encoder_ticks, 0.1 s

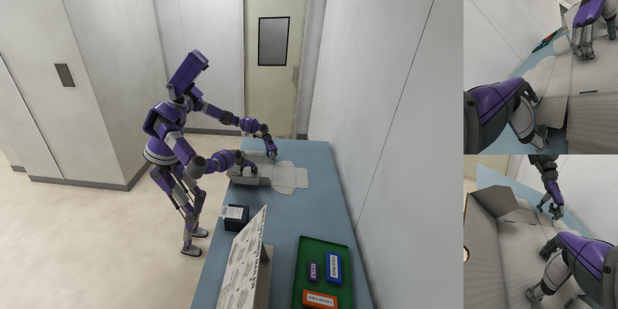R joints 77 37 -87 101 42 -44 30, 474 -27 17, 1 1 -100, 71 70 1, 76, tips 16 2 124, 20 89 126, 4 96 125, -13 95 122. L joints 66 29 -43 54 86 -53 -59, 611 171 15, 10 -14 -99, -56 81 -17, 32, tips 13 -14 108, 16 -78 108, 6 -43 74, -10 -40 66. Torso joints 477. Base. Camera 675 -1299 995, -19 82 -54, 98 20 -4
2922,2471,1063,3193,2529,1543,2391,76,16,2,124,20,89,126,4,96,125,-13,95,122,2796,2377,1562,2665,3032,1447,1374,32,13,-14,108,16,-78,108,6,-43,74,-10,-40,66,477,0,0,2048

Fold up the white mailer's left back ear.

2909,2470,1057,3180,2515,1557,2389,79,15,1,124,20,93,126,4,96,125,-13,95,122,2822,2399,1522,2734,3025,1453,1459,28,18,-17,107,15,-79,107,6,-44,75,-10,-40,66,474,0,0,2048
